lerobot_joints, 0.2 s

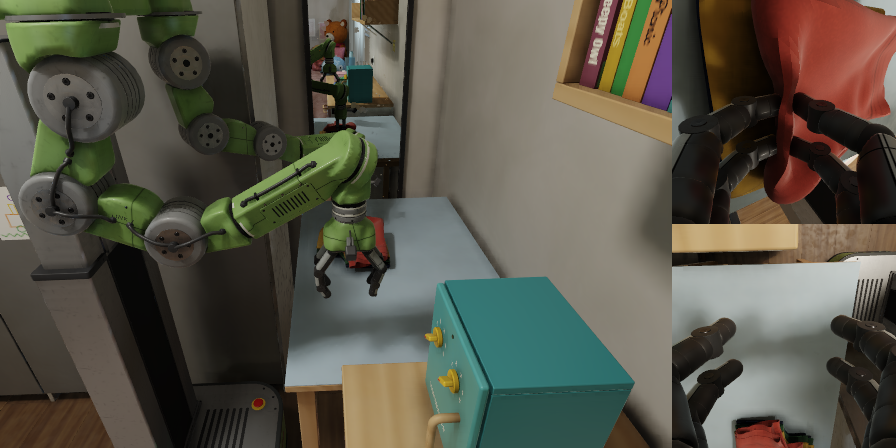R joints -4 -27 78 67 106 163 -70, 443 -174 976, -1 0 -100, -100 0 1, 70, tips 18 -43 147, 18 43 147, -18 43 147, -18 -43 147. L joints 33 9 50 25 161 126 -165, 494 336 842, 0 -50 -87, 0 -87 50, 2, tips 19 11 145, 18 -7 143, -18 -9 145, -18 8 144. Torso joints 760. Base. Camera 407 -785 1444, 2 88 -48, 100 -4 -2
{"right_j1.pos": -3.6, "right_j2.pos": -27.2, "right_j3.pos": 77.9, "right_j4.pos": 67.0, "right_j5.pos": 106.4, "right_j6.pos": 163.3, "right_j7.pos": -69.8, "right_grip.pos": 55, "right_thumb_x.pos": 18.4, "right_thumb_y.pos": -43.1, "right_thumb_z.pos": 146.9, "right_index_x.pos": 18.4, "right_index_y.pos": 42.9, "right_index_z.pos": 146.8, "right_middle_x.pos": -18.4, "right_middle_y.pos": 42.8, "right_middle_z.pos": 146.6, "right_ring_x.pos": -18.4, "right_ring_y.pos": -42.8, "right_ring_z.pos": 146.5, "left_j1.pos": 32.6, "left_j2.pos": 8.8, "left_j3.pos": 50.4, "left_j4.pos": 25.5, "left_j5.pos": 161.3, "left_j6.pos": 125.6, "left_j7.pos": -165.4, "left_grip.pos": 2, "left_thumb_x.pos": 19.5, "left_thumb_y.pos": 10.8, "left_thumb_z.pos": 144.6, "left_index_x.pos": 18.4, "left_index_y.pos": -7.3, "left_index_z.pos": 143.1, "left_middle_x.pos": -18.4, "left_middle_y.pos": -9.3, "left_middle_z.pos": 144.7, "left_ring_x.pos": -18.4, "left_ring_y.pos": 8.4, "left_ring_z.pos": 143.6, "t1.pos": 760.4, "forward.pos": 0.0, "left.pos": 0.0, "turn_left.pos": 0.0}

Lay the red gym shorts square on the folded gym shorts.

{"right_j1.pos": -3.6, "right_j2.pos": -27.2, "right_j3.pos": 77.9, "right_j4.pos": 67.0, "right_j5.pos": 106.4, "right_j6.pos": 163.3, "right_j7.pos": -69.8, "right_grip.pos": 56, "right_thumb_x.pos": 18.4, "right_thumb_y.pos": -43.3, "right_thumb_z.pos": 146.9, "right_index_x.pos": 18.4, "right_index_y.pos": 43.2, "right_index_z.pos": 146.8, "right_middle_x.pos": -18.4, "right_middle_y.pos": 43.1, "right_middle_z.pos": 146.6, "right_ring_x.pos": -18.4, "right_ring_y.pos": -43.1, "right_ring_z.pos": 146.6, "left_j1.pos": 33.2, "left_j2.pos": 10.6, "left_j3.pos": 48.2, "left_j4.pos": 24.7, "left_j5.pos": 161.9, "left_j6.pos": 124.0, "left_j7.pos": -165.6, "left_grip.pos": 0, "left_thumb_x.pos": 18.6, "left_thumb_y.pos": -18.6, "left_thumb_z.pos": 125.8, "left_index_x.pos": 18.4, "left_index_y.pos": 30.0, "left_index_z.pos": 115.2, "left_middle_x.pos": -18.4, "left_middle_y.pos": 31.7, "left_middle_z.pos": 113.6, "left_ring_x.pos": -18.4, "left_ring_y.pos": -30.8, "left_ring_z.pos": 114.4, "t1.pos": 760.4, "forward.pos": 0.0, "left.pos": 0.1, "turn_left.pos": 0.0}
